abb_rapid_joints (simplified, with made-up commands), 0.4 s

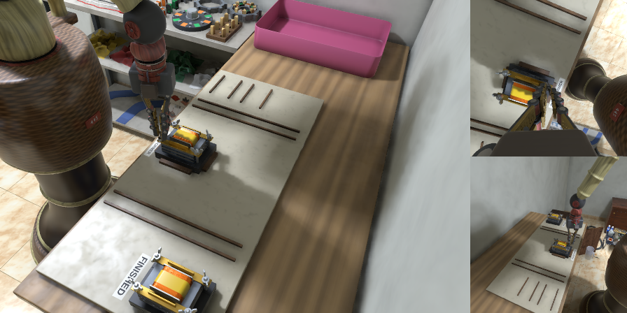R joints 2 4 43 108 -1 24 67, 454 -18 102, 0 -1 -100, -93 -37 0, 9. Torso joints 264. Base. Camera 875 -547 692, -26 64 -72, 91 41 4
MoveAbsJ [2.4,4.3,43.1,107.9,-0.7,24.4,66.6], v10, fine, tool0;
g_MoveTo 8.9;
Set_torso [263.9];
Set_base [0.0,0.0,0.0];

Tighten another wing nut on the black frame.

MoveAbsJ [2.5,4.5,43.2,107.8,0.0,24.2,68.6], v10, fine, tool0;
g_MoveTo 4.1;
